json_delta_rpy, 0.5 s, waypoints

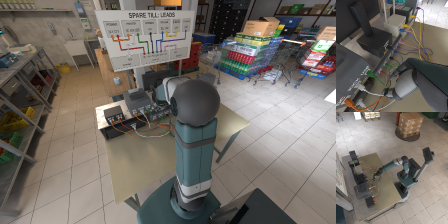R 557 -122 249, 48 48 -73, 7 -86 -51, 16, tips 15 25 125, 15 69 126, 6 43 74. Base. Head -34 42. Camera 10 127 766, 62 -41 -67, -55 -83 0

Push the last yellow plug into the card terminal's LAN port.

{"arm": {"position": {"x": 12.0, "y": 102.9, "z": -0.9}, "rotation": {"roll": 6.6, "pitch": 2.1, "yaw": -1.5}, "index": {"index_x": 0.2, "index_y": -0.4, "index_z": -0.3}, "middle": {"middle_x": -0.1, "middle_y": 0.2, "middle_z": 0.2}}}
